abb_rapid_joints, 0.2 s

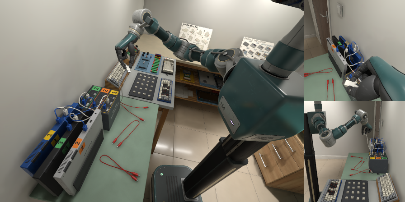R joints 39 66 -15 106 99 -83 11, 478 -255 377, -21 37 -91, 90 43 -3, 4, tips 17 33 125, 16 58 125, 6 45 63, -10 43 56, -22 42 51. Torso joints 793. Base. Camera 440 328 716, -14 -72 -68, -99 4 16
MoveAbsJ [39.3,66.4,-14.9,106.0,98.8,-82.8,11.3], vmax, fine, tool0;
g_MoveTo 3.8;
Set_thumb [16.5,33.1,124.7];
Set_index [15.7,58.4,125.4];
Set_middle [6.4,45.4,62.9];
Set_ring [-10.4,42.9,55.7];
Set_little [-21.9,41.8,51.1];
Set_torso [792.9];
Set_base [0.0,0.0,0.0];

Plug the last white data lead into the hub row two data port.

MoveAbsJ [44.4,63.3,-17.0,103.7,101.7,-89.3,4.6], vmax, fine, tool0;
g_MoveTo 0.0;
Set_thumb [17.4,42.2,122.3];
Set_index [16.8,49.3,122.3];
Set_middle [6.3,45.4,62.9];
Set_ring [-10.6,43.2,55.5];
Set_little [-21.4,41.4,51.5];
